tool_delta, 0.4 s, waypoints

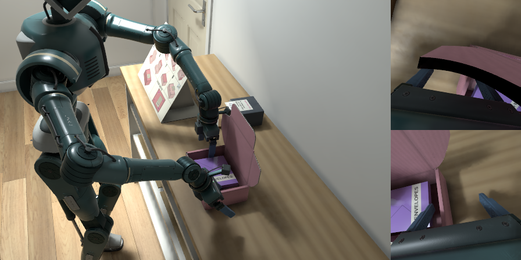R 124 923 818, 57 80 18, 30 0 -95, 106. L 73 930 1083, -1 100 1, 32 1 -95, 99. Base. Camera 989, 2 62 79, 100 -4 0

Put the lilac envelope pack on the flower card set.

R482501524501500500501 L500498530499500500501 B500500500
